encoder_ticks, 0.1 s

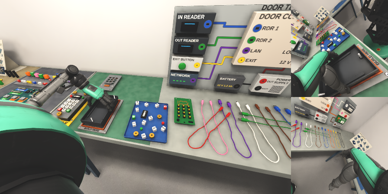R joints 118 106 -68 134 -89 103 -137, 289 -398 363, -1 1 -100, 94 -34 -1, 96, tips 15 -12 123, 21 106 124, 4 106 125, -13 107 122, -28 104 102. L joints -7 62 23 79 98 -95 -88, 348 518 50, 0 -1 -100, -33 94 -1, 96, tips 15 13 122, 21 -111 122, 4 -110 123, -12 -109 120, -28 -102 104. Torso joints 322. Base. Camera 96 47 507, 64 43 -64, 54 -84 -3
3392,3258,1279,3572,1035,3218,491,96,15,-12,123,21,106,124,4,106,125,-13,107,122,-28,104,102,1967,2748,2311,2947,3161,970,1049,96,15,13,122,21,-111,122,4,-110,123,-12,-109,120,-28,-102,104,322,0,0,2048

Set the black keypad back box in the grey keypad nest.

3392,3259,1279,3572,1035,3218,490,96,15,-12,123,21,106,124,4,106,125,-13,107,122,-28,104,102,1965,2748,2314,2949,3161,970,1050,94,13,8,123,21,-103,124,5,-107,124,-12,-105,121,-28,-102,104,322,0,0,2048
